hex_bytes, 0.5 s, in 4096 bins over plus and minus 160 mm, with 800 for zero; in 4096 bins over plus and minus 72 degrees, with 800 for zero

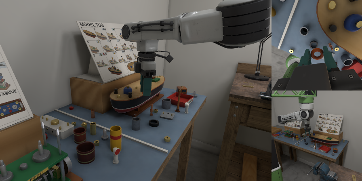R 46 232 683, 1 100 -1, -21 1 98, 36. Base. Camera 376, 1 32 95, 100 -3 0

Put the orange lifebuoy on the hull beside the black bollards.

C55A317EE7F680780DB00800800800
